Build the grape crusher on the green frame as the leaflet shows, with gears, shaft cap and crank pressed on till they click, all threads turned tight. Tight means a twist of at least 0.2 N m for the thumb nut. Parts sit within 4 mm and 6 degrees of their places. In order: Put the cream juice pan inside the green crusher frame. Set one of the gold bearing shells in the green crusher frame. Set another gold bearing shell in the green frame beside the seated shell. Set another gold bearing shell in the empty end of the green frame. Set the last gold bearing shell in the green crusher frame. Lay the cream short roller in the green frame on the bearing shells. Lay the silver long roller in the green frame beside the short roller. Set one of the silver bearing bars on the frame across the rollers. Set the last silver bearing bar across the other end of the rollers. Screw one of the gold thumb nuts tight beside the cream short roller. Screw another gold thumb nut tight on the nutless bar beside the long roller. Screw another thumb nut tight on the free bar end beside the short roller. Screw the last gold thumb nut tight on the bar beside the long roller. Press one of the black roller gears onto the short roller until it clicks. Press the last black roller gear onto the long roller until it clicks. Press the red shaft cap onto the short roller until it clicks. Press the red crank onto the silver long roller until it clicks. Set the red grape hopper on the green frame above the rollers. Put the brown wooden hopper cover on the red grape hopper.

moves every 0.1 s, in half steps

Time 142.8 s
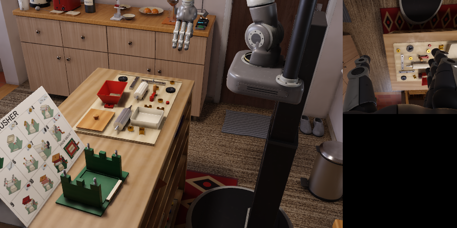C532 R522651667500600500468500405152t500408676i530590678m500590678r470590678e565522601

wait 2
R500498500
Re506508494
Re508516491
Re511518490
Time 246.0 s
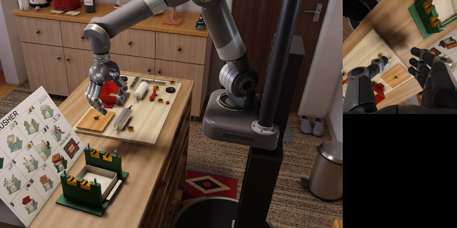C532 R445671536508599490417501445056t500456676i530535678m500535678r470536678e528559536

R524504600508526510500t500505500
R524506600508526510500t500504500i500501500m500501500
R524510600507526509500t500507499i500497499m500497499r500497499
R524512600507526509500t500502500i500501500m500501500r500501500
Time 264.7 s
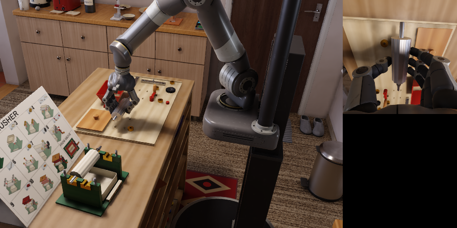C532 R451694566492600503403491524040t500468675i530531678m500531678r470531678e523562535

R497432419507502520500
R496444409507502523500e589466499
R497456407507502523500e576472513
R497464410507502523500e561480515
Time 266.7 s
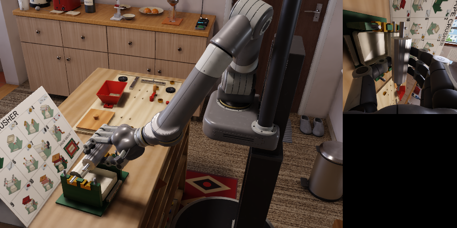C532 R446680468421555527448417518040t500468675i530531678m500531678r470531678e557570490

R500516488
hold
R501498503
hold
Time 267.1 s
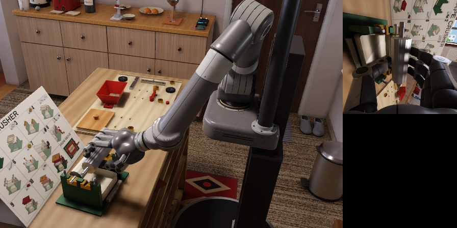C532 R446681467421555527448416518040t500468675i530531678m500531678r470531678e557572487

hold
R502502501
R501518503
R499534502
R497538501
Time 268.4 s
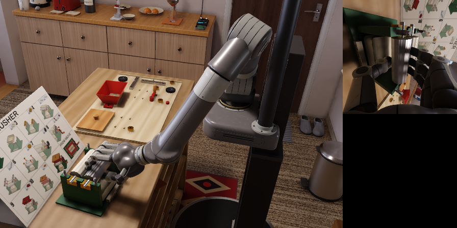C532 R445695467420555527448416517039t500468675i530531678m500531678r470531678e555580478

hold
Rt500517495i500490497m500490497r500490498
Rt500506498i500496499m500497499r500497499
Rt500499500i500501500m500501500r500501500
Rt500498500i500502500m500502500r500502500
Rt500497500i500503500m500503500r500503500
Rt500496500i500504500m500504500r500504500
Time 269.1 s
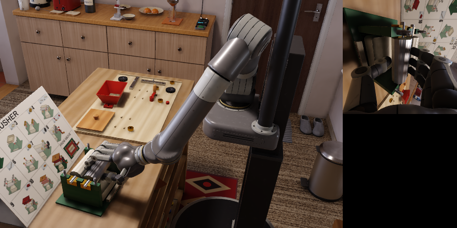C532 R445695467420555526448416517046t500465675i530534678m500534678r470534678e555580478

Rt500493500i500505500m500505500r500505500
Rt500495500
hold
hold
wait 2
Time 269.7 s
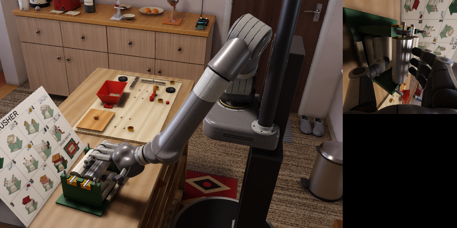C532 R445695467420555526448416517055t500460675i530538678m500538678r470538678e555580478

R517488494
R534476490e513474522
R539472488e503470530
R534478490e497474528
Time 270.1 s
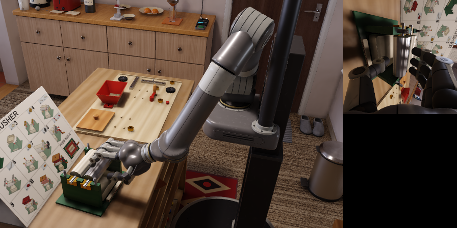C532 R451691465420555526448416517055t500460675i530538678m500538678r470538678e556576482

R517488494e497486517
Re497496505
R501500498
R500500500
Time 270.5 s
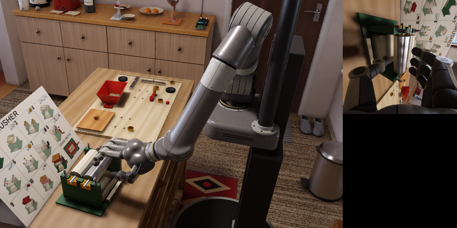C532 R454690465420555526448416517055t500460675i530538678m500538678r470538678e556574485

Rt500499501i500501500r500501500
Rt500492503i500512502m500508502r500513503
Rt500475505i500537502m500524504r500535503
Rt500460503i500565491m500541502r500558495
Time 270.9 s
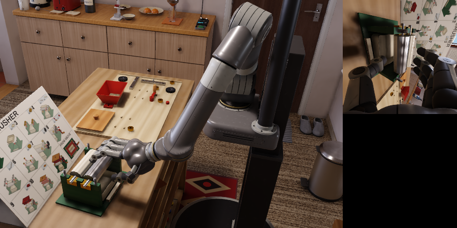C532 R454690465420555526448416517085t500446680i530563682m500554682r470562682e556574485

Rt500457498i500571477m500542498r500568479
Ri500547478m500529496r500550477
Rt500483495i500521487
Rt500492497i500508493r500511491
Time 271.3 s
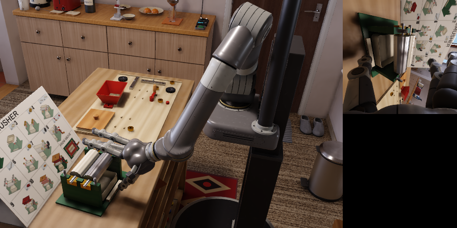C532 R454690465420555526448416517152t500410677i530622660m500590679r470621660e556574485

Rt500496498m500501499
R501498505t500502499m500496499r500502498
R505496526495502497500t500511500m500488500
R511492553491504492500t500511500m500489500
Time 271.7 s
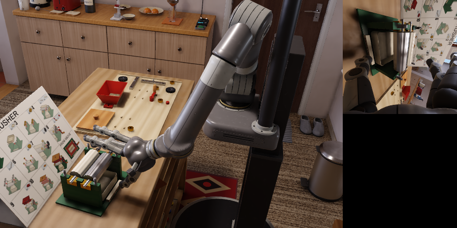C532 R454690467421556526447417518149t500413676i530624657m500584679r470624657e556572487

R518488576488506488500t500510499m500489499
R525486587487508487500t500508499m500490499
R531488588486510485500t500507500m500489500
R535490586484510484500t500506500m500488500
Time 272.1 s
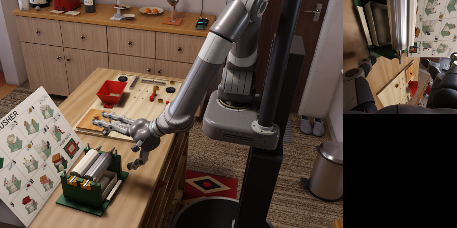C532 R460687487430567524440426531120t500425676i530624657m500568678r470624657e555562503

R527488584480516479500t500507500m500488500
R518486583478520475500t500507500m500488500
R505488586475522471500t500508500m500488500
R495490590475526471500t500508499m500488500
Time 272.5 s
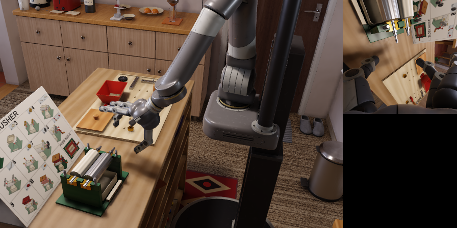C532 R464685504445581520434443549100t500432676i530624657m500555678r470624657e555553525

R492490593479524476500t500509500m500488495
R492492593483520481500t500510500m500488490
R495494595486518485500t500510500m500486483
R498496594489518487500t500510500m500489487
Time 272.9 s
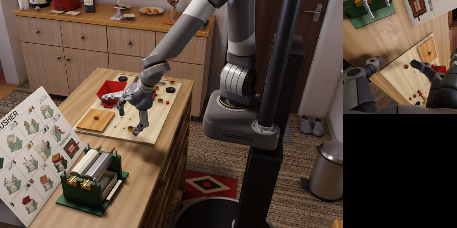C532 R462684525461591515436462567073t500442676i530624657m500538668r470624657e555551538

R501498593491516488500t500509499m500490492
R505498594493514489500t500511493m500490498
R511498592493514489500t500512488m500495499
R515498593494514490500t500512484m500495500
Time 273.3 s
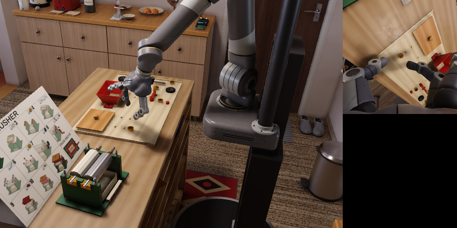C532 R464683548473595513443473578045t500458668i530624657m500526660r470624657e555550544

R518500592495512492500t500512487m500496500
R520500591495512492500t500509493m500496500
R528500591495514492500t500507498
R534500588495514492500t500506500
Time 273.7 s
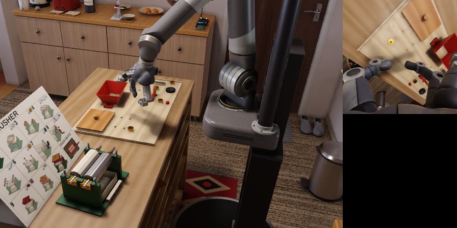C532 R469683568479597510449480584030t500469657i530624657m500522660r470624657e556550548

R543500581496514491500t500505500
R549500578496514491500m500498499
R553502575495516492500t500506498i500497503m500491496r500496504
R556502575495516492500t500501500i500500501m500499500r500501500
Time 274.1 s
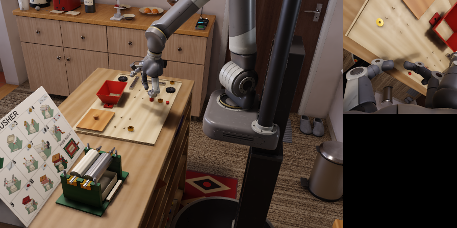C532 R479683584485599508457486589022t500473657i530624657m500519659r470624657e558550551

R559502572496518491500t500505498i500497503m500493497r500496503
R561504569496520491500t500501501i500501499m500505502r500501499
R562506567496522491500t500501501r500503497
R556506566496524491500r500505496
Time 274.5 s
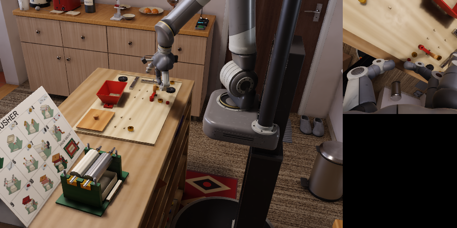C532 R494684602494600506473493596021t500476657i530624657m500520659r470621660e558550553

R524508573496522491500r500505496e430512489
R491508585498520492500r500503497e387522487
R472508590499520495500r500501499e381530501
R474510591499518497500r500502498
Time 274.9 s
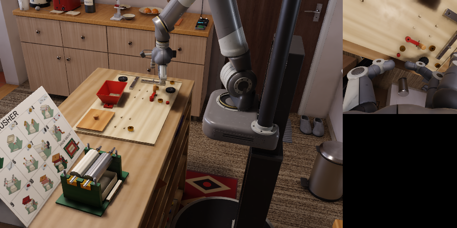C532 R492686620499600503488496599022t500476658i530624657m500522660r470623659e538554552

R477512591499518497500
R473512589499518497500
R473514589500516500500
R478516589502516501500
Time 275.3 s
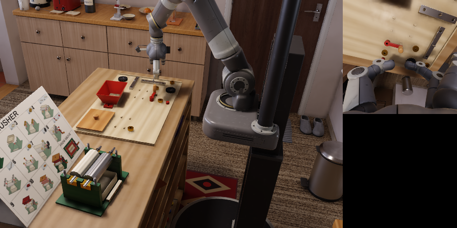C532 R486689640502600502501498600023t500476658i530624657m500522660r470623659e518564561

R480518588502516501500
R480522588502516501500
R485526589501514503500
R490532587501514503500
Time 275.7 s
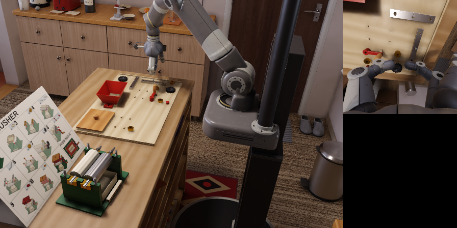C532 R482694658502600502512498599023t500476658i530624657m500522660r470623659e507576575

R494544580501514503500
R496552570501512503500
R499552546502510504500
R500544523503508502500
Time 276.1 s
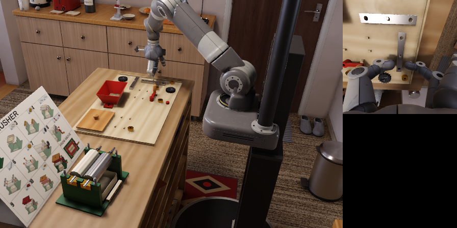C532 R481706673501600501522499598023t500476658i530624657m500522660r470623659e502588588

R499524506
hold
hold
hold
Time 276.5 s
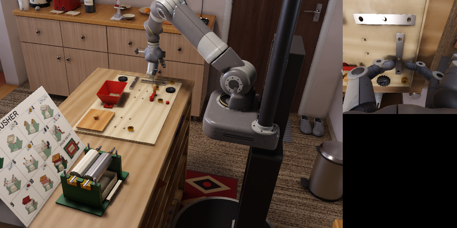C532 R481708674501600502523498597023t500476658i530624657m500522660r470623659e501590589

R501516498
R501534498
R503538499
R503530499
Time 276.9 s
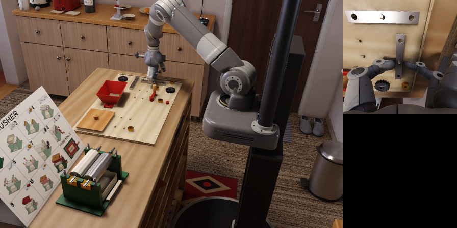C532 R481715673501600502523498597023t500476658i530624657m500522660r470623659e500592590

R501516498
R498504499
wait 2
Rt500504500m500497500r500502498
Rt500505500m500496500
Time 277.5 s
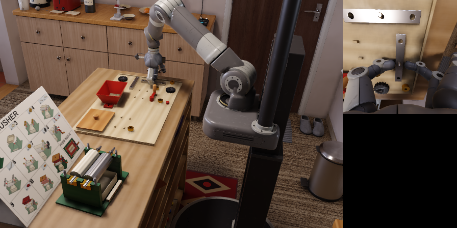C532 R481716673501600502523498597021t500476658i530624657m500521660r470623659e499593591

Rm500496500
Rt500504500m500496500
Rt500503500m500496500
Rt500498500m500496501
Rt500500499m500497499r500502498
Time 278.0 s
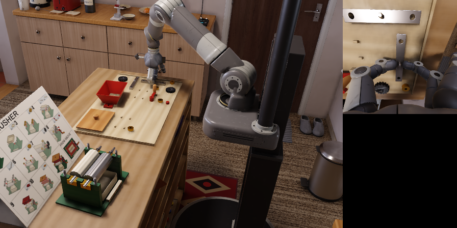C532 R481716673500600502523498597013t500481658i530624657m500516660r470622659e499593591

Rt500505497i500495505m500491495r500499501
Rt500510494i500493506m500487491r500495504
Rt500511494i500493506m500485490r500492506
Rt500512494i500492506m500483490r500491507
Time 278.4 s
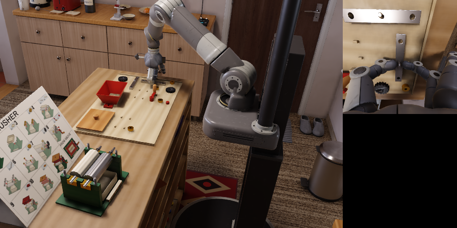C532 R481716673500600502523498597012t500480658i530618662m500516660r470617664e499593591

Ri500492506r500492506
Ri500492506r500492505
R500498500i500492505r500495503
R500494500i500492505r500496503
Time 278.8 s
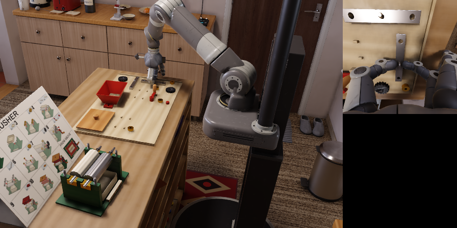C532 R481716673501600502523498597012t500481658i530609669m500516661r470607670e499593591

R500486500i500493504r500494503
R500480500i500493504r500496502
R501478498r500499500
R500480500i500496502r500497501
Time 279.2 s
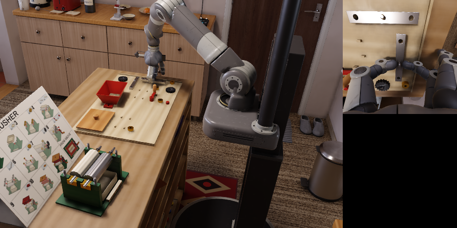C532 R481713673500600502523498597012t500481658i530602673m500516660r470602673e500591590

R502488501
R502494501i500497501r500495502
Rr500495502
Ri500497501r500495502
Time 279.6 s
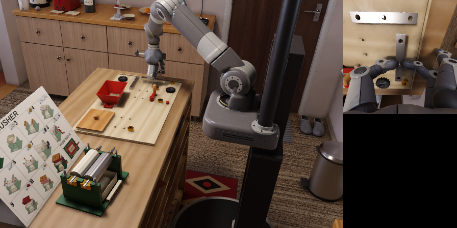C532 R481711673501600502523498597012t500481658i530597675m500516660r470597675e501591589

R499494497
R498474492e502488485
R497450482e506474471
R490436454
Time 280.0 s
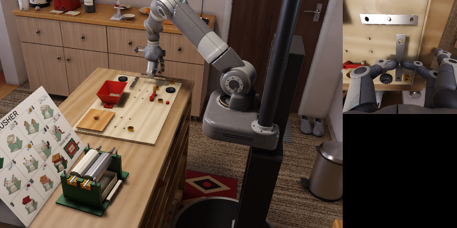C532 R481704670500600502523498597012t500481658i530596676m500516660r470595676e501588586

R483436430
R480446412500502500500
R480456404
R479466402
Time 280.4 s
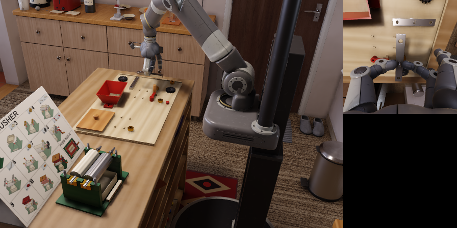C532 R477693651500600503524497597012t500481658i530596676m500516660r470595676e506576570

R479470402498502499500
R477472401
R478476399
R477478398e527474435
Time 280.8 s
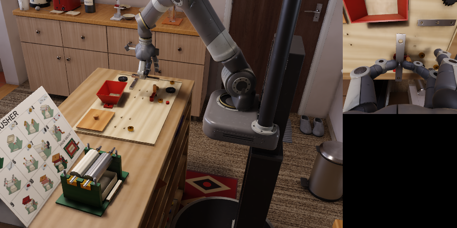C532 R473687628500600503525498597012t500481658i530596676m500516660r470595676e513567555

R477480398498502499500
R477482398
R478484399
R477484401498502499500
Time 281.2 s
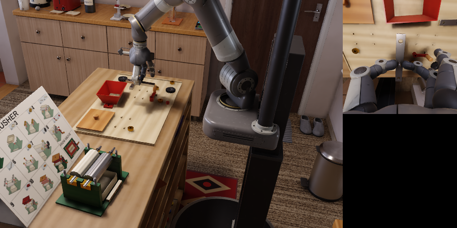C532 R468683606500600502526498597012t500481659i530595676m500516660r470595676e521562542

R477486398
R477488398
R478488399498502499500
R477488401
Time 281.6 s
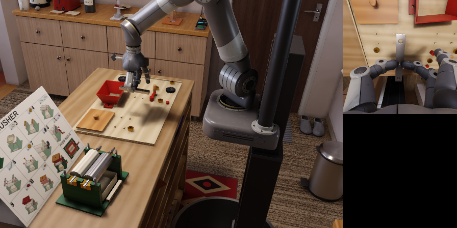C532 R464681585500600502527498596012t500481659i530595676m500516660r470595676e530559533

R477490398
R478492399e521500464
R478492399497502501500
R478492396
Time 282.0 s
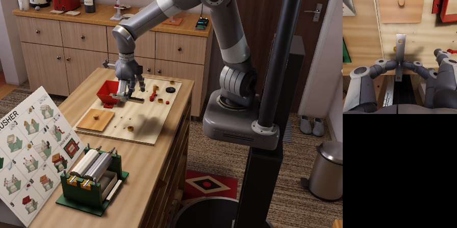C532 R459679560500600502529499596012t500481659i530595676m500516660r470595676e535558526

R477492398500502500500
R478494399
R478496399
R477496398497502501500
